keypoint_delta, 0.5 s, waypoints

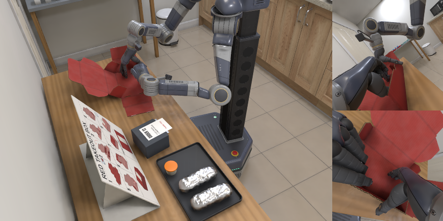R -224 879 1290, 31 95 8, -91 32 -24, 96, tips 15 -13 123, 21 105 125, 4 107 126, -12 106 122, -28 105 102. L -182 849 1204, -24 77 60, 29 64 -71, 33, tips 15 -14 125, 15 -81 125, 6 -44 74, -10 -40 66, -21 -39 59. Base. Camera 916, -4 67 74, 100 6 0

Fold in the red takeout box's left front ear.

R498511501506492501509500501t500504501i500502500m499509498r500500500l500499500 L483497453501503497498497503t502503499i500497500m500500499r500500500l501500500 B500500500
